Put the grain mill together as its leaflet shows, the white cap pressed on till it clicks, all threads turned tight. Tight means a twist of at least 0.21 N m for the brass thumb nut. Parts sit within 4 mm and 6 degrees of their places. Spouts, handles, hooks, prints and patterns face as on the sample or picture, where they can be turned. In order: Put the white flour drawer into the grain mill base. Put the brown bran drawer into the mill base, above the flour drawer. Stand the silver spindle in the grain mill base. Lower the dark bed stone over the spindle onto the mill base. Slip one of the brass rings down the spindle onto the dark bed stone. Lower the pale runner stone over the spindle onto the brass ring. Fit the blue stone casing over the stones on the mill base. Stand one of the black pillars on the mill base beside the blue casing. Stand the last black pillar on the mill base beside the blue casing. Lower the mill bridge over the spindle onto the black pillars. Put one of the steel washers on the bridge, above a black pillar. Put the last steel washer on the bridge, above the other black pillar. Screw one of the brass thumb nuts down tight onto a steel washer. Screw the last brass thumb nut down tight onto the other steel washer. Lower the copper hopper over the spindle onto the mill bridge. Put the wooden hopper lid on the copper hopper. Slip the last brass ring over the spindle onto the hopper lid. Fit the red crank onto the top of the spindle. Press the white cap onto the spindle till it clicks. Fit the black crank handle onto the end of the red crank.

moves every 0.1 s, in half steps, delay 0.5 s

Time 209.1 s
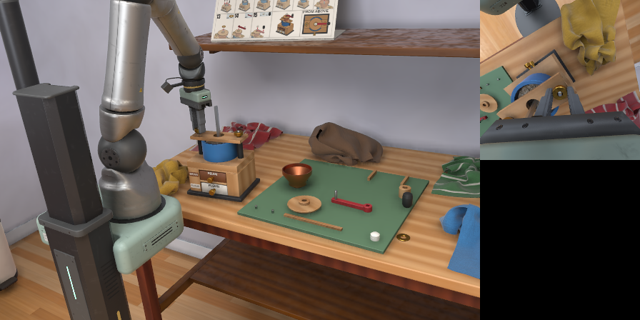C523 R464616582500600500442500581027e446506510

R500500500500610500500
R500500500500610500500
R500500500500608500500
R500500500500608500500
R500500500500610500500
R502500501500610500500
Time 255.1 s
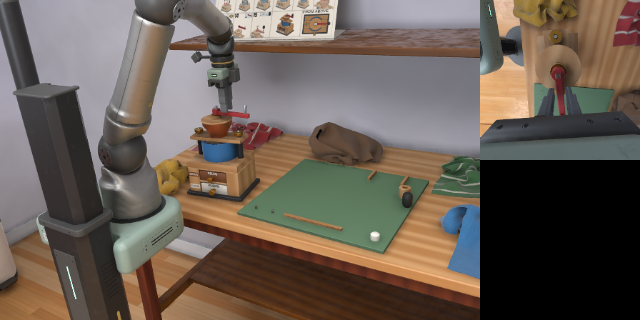C523 R487596571500600500543500591020e463514488

R539542413498518499500e482516449
R545544418499518502500e485514459
R551546420499520502518
R558546426498520499500
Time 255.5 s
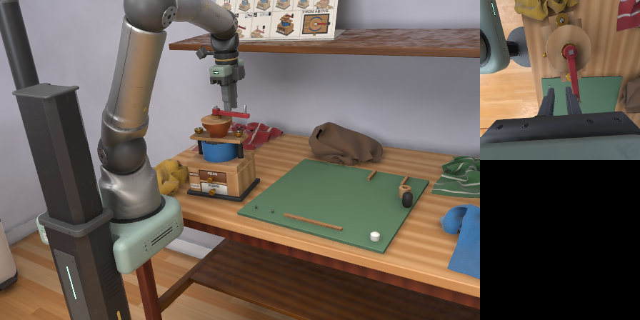C523 R491595558500600501553500585020e459515478

R563546430498518499500
R569546435500518500500
R572544441500518500500
R574544445498518499500
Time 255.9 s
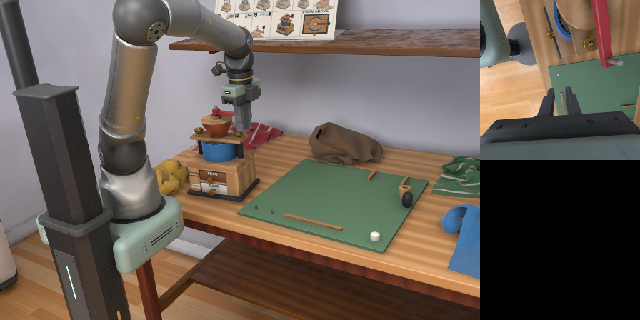C523 R501605539499600500565500576022e456519466

R577544447500518497500
R582544448500518497500
R582544448498518499500e548542485
R580546450498518499500e550546484
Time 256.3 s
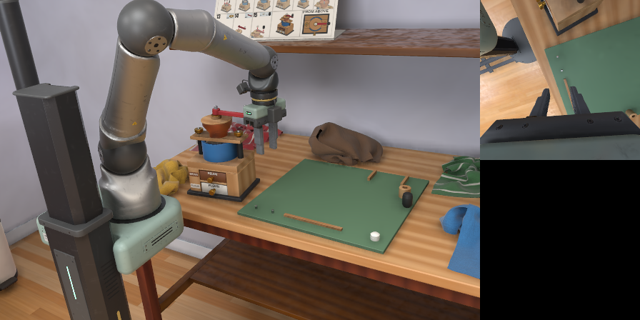C523 R515615523499600500575501566038e459523460

R580546450498518499500e547546487
R580544450498518499500
R580544450501518498500
R580544450501516498500
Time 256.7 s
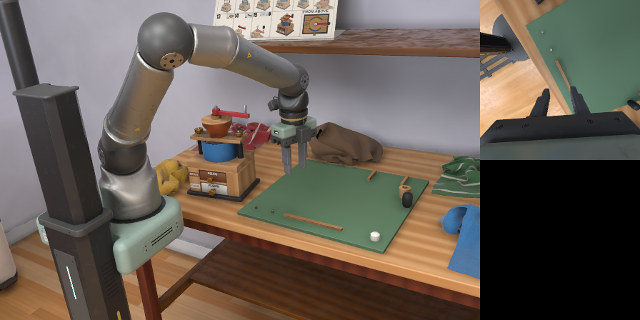C523 R532625511499600500583500555038e467530458

R580546450498514499500e545558496
R579546451498514499500e545562499
R575546453500514497500e543558502
R556544466500516497500e535546505
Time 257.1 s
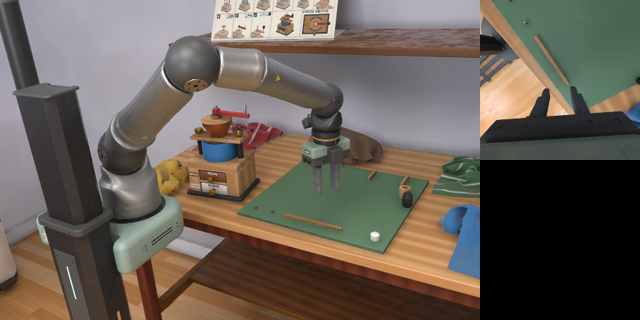C523 R549636500499600500590501543038e479540455

R536536478500518500500
R519518490500512500500
hold
R499500502
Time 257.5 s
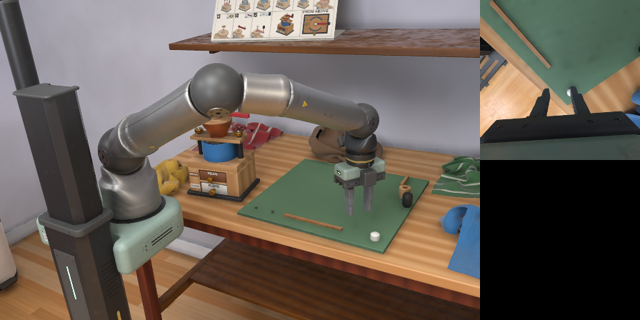C523 R567646488499600500595501533038e489553454

hold
R500502500
R502518501
R502536501500500497500
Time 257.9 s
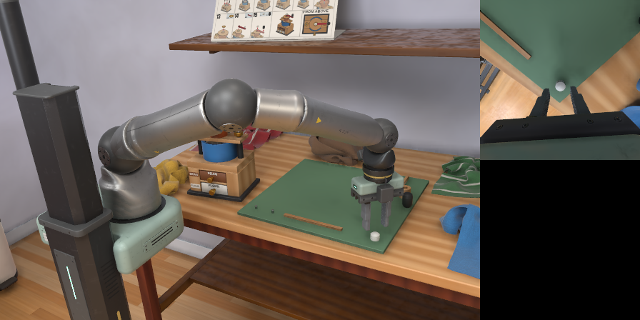C523 R574652484499600500597501523038e494561455

R502538501
R500528500
R500516500
hold
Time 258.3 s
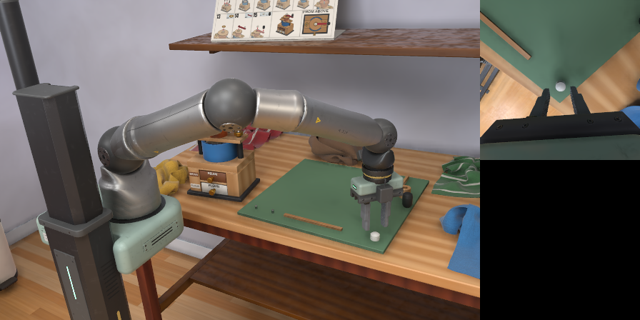C523 R573653484500600500597500523038e494561455

hold
R500500500500500500462
hold
hold
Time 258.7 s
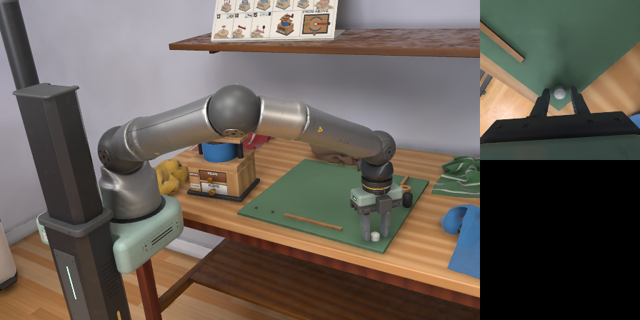C523 R574660484501600499597499523038e496564455

hold
hold
hold
R490474510500504500500
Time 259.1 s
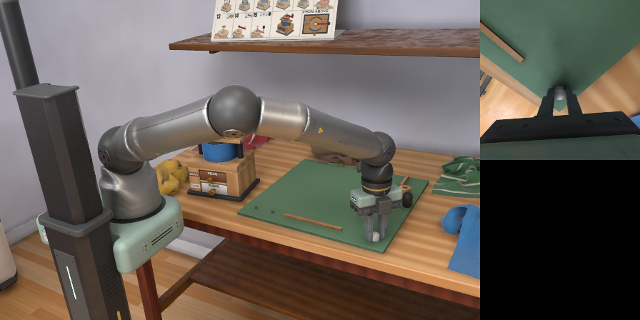C523 R574660484501600499597499523021e496564455

R475448524500506500500e480462499
R457436540500504500500
R444438552502504501500
R437436560502504501500
R436438561499504502500e464438515
R436440561499504502500
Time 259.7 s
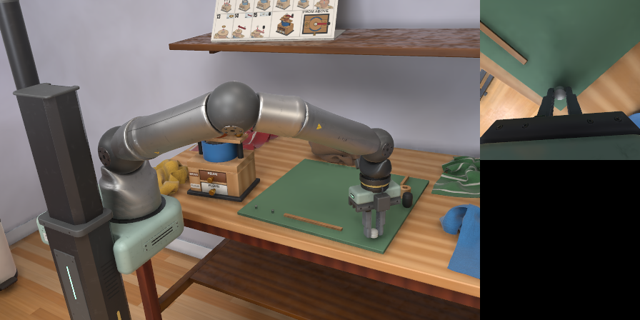C523 R572657485501600499598499521021e495563455

R435442560502504501500
R435440560502504501500
R436440561502506501500
R436440561500506500500e460450527
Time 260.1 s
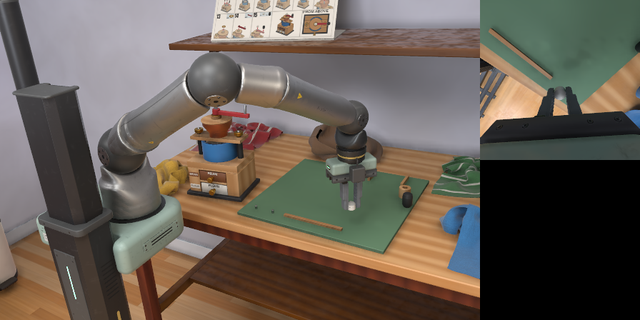C523 R560643497501600499598499518021e488549457

R437440560500504500500
R436442561500504503500
R436442561500506503500
R436440559
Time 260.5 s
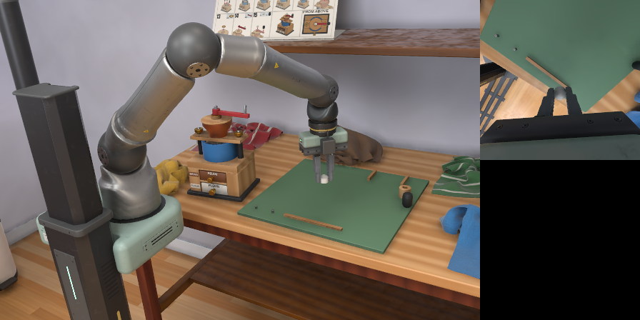C523 R546629511501600499599499515021e479535462

R435440560500504500500e450464532
R436442561500506500500
R435444563502506501500
R432448563502504501500
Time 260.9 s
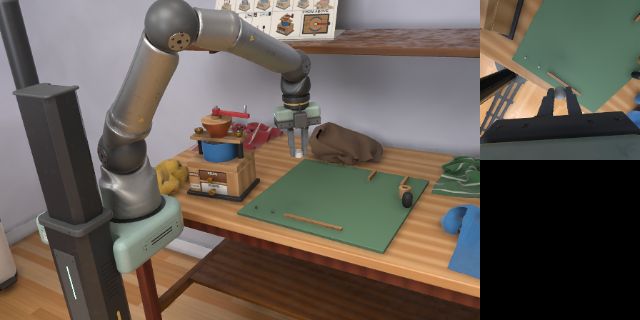C523 R531616524501600499599499511021e470524469

R431452565500504500500
R430456566499504502500
R428462568500506503500
R428468568502506501500
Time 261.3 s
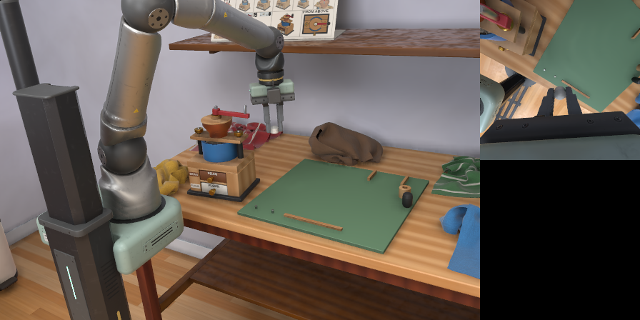C523 R517603538501600499600499507021e458515477

R427472569502504501500
R424482573500504500500
R427494569500506500500e477486543
R444516552500506500500
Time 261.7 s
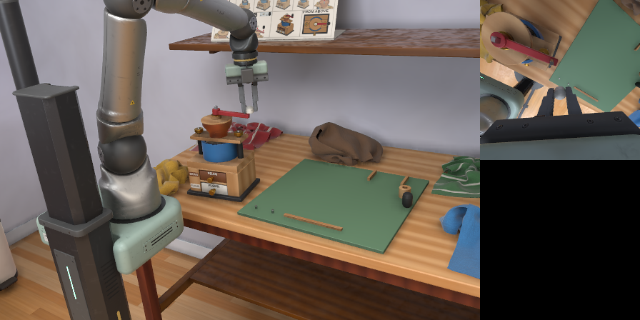C523 R502593553501600498600499503021e448509484

R465532533502504501500
R484526516502502501500
hold
hold
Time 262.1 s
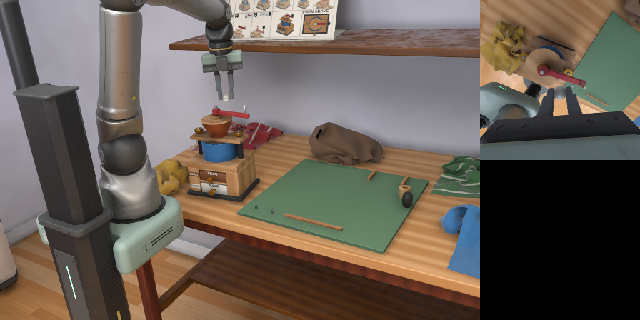C523 R486588568501600499600499499021e444507491

hold
R500500500
R500504500500502500500
R500508500
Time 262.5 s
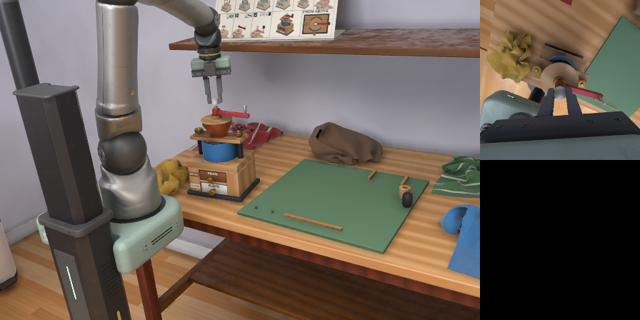C523 R479593575501600499600499497021e440505498

R499510502
R499510502
R500510500
R500510500
R500510500
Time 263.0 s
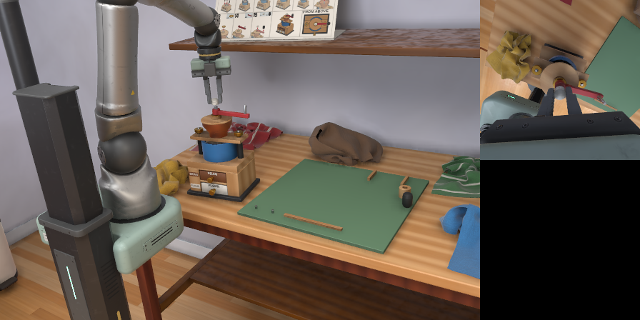C523 R479593575500600499600500496021e440505499

R500510500
R500516500
R498518499
R498520499
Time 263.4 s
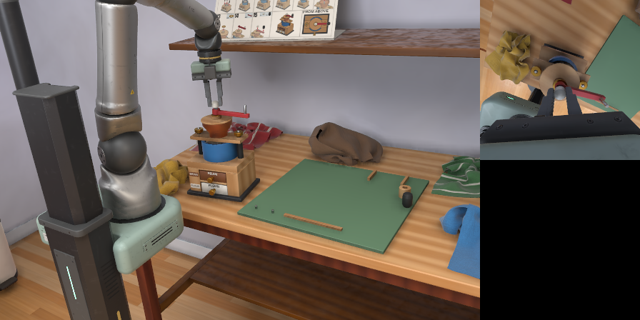C523 R479595575500600499600500496021e440505500

hold
hold
R500506497
R500498497
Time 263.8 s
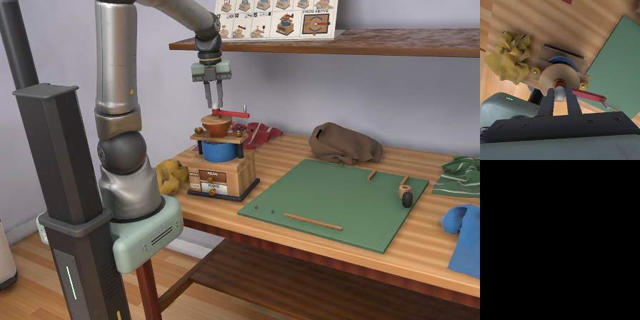C523 R479596575501600499600499496021e439504501

R500494497
Re494498501
hold
hold
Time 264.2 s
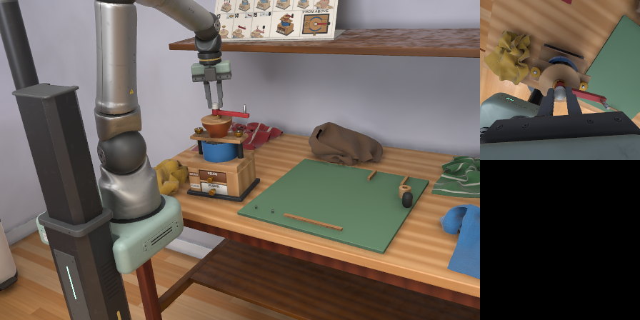C523 R479596575501600499600499496021e439504501

R500498500
R500500500
R500502500
R498504499
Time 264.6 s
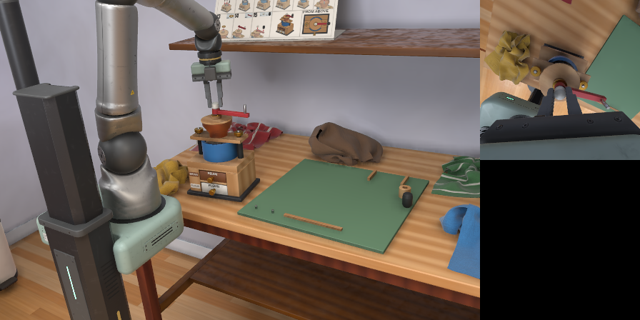C523 R479596574501600499600499496021e440505500

hold
hold
hold
hold
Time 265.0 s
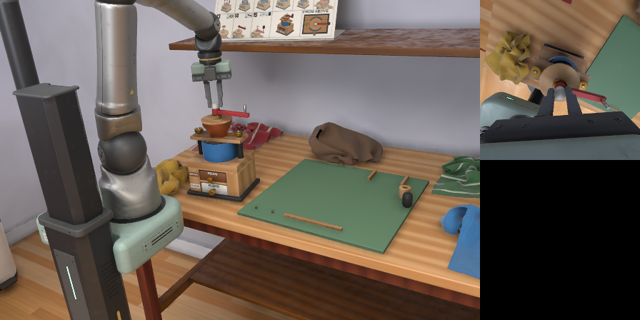C523 R479596575501600499600499496021e439505500

hold
R498502499
hold
hold
R498502499499500502510
R498502499499500502507
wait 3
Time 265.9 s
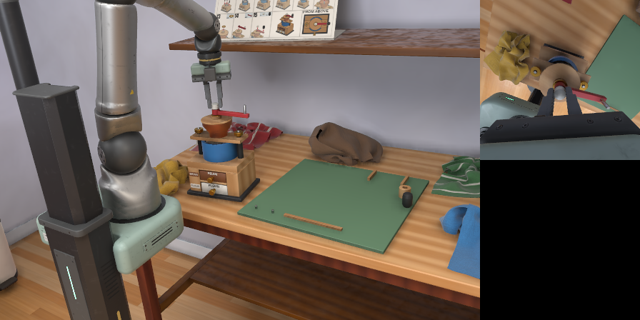C523 R479596575501600499600499496021e439505500

hold
R502468501500502500500
R507440498500506500500
R533442486500512500500e508504475
R560462474500518500500e497500495
R582486467500516500500e493496515
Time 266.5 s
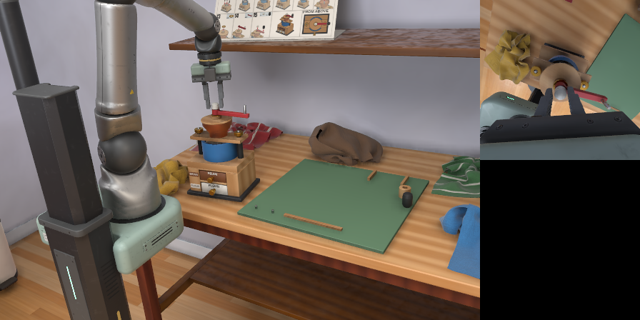C523 R478596574500600499600500496028e439505500

R593504460500512500500
R592514461500512500500e510500529
R589518465501514498515e539508506
R589524465501514498500e569518482
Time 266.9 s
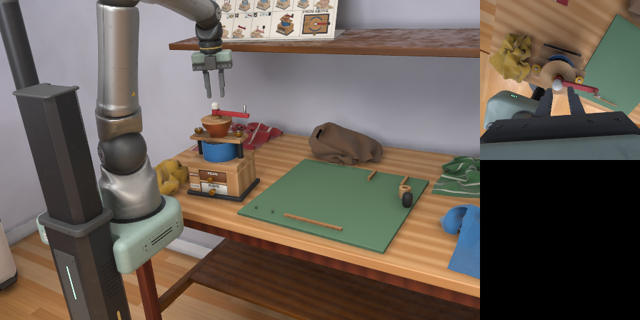C523 R482587573500600499600500491028e441505496

R592532461500514500500
R592538461500514500500
R590542463498514499500
R587544463498514499500
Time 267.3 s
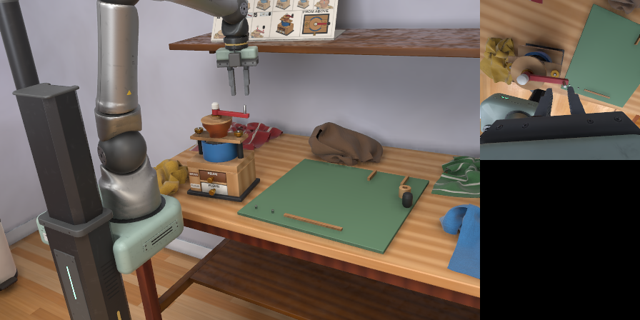C523 R500586565500600499598500480028e441505501

R586548465501514498500e572540479
R583550465501514498500e568544481
R583552465500514497500e566546487
R585552466498514499500e562546491
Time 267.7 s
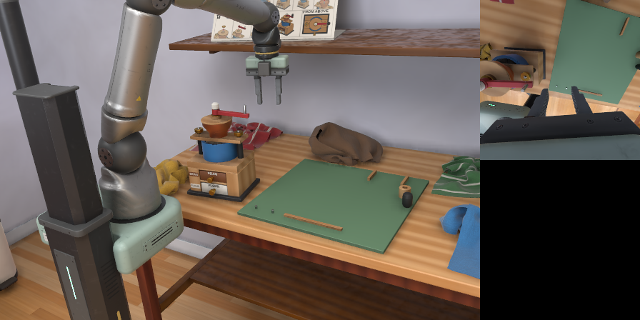C523 R520593556499600500595501469043e458510496

R583552465500512500500e562548494
R583554465501514498500e559552494
R583554465501514498500
R585552466500514500500
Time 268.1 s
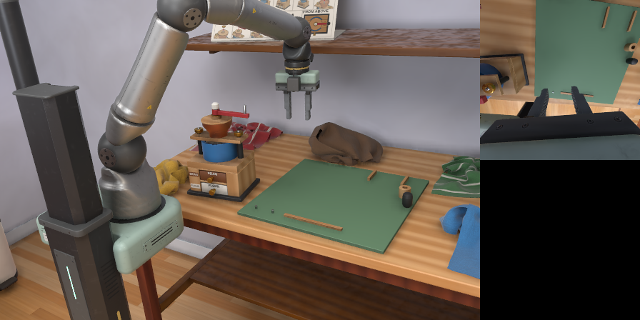C523 R539603548499600500591501459043e474519491

R585552466498514499500
R583552465500514497500
R583552465501514498500
R585552464501512498500e550580508
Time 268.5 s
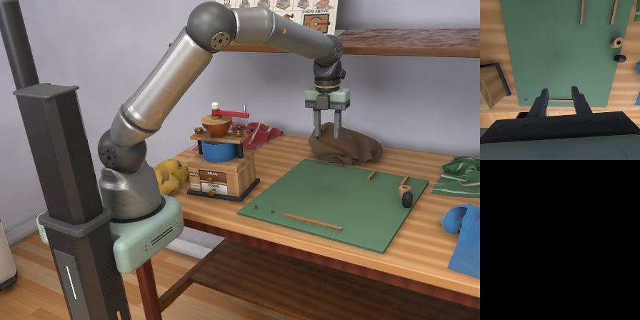C523 R558615540499600499587500450043e488530490

R582554467500510500500e548586514
R582554467498510499500e548592527
R582554469500512497500
R566552474501514498500
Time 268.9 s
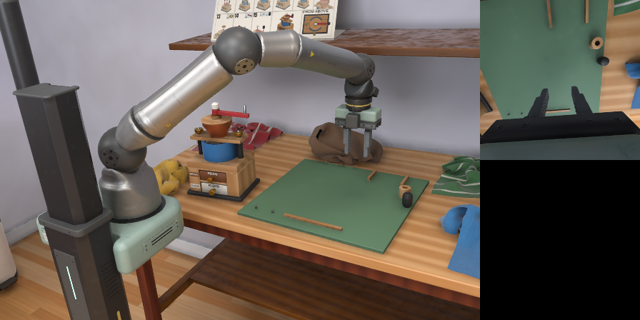C523 R576627533499600499581500441043e500544491

R545546480500514500500
R526526490498510499500
R510508498
R501500498501500498500
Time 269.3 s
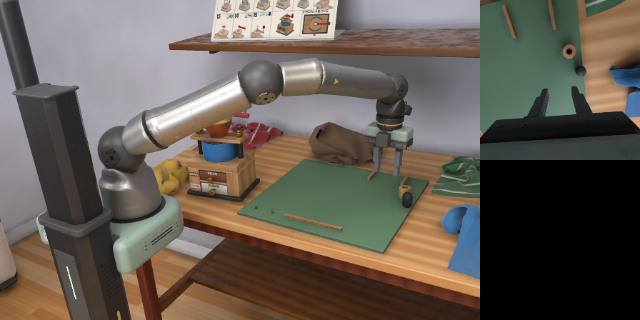C523 R595639525499600499575500434043e512563495

hold
hold
R500516503
R502536501
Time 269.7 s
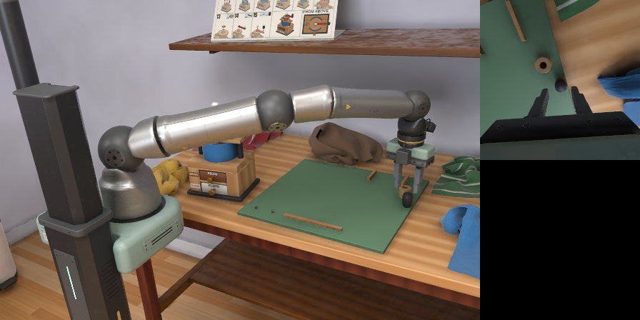C523 R605648520499600499569500427043e518581503

R502542501
R500532500501502498500
R500520500
hold
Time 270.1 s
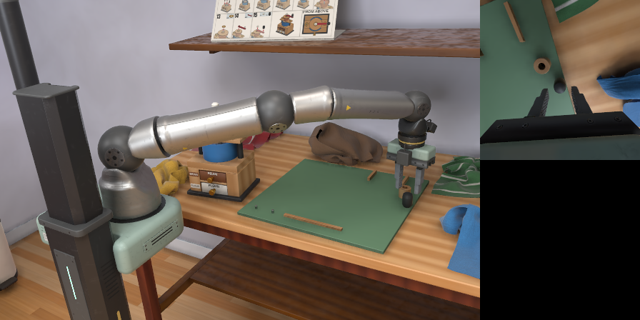C523 R606648520499600500569500427043e518581503

hold
R500500500500500500460
R500500500500500500460
R500500500500500500460
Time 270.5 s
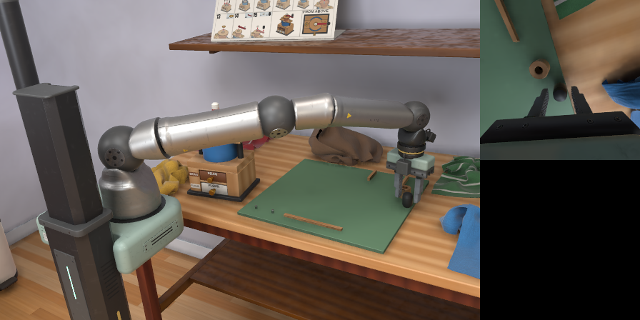C523 R606656521500600500568500427043e518584502

hold
hold
hold
R485472506
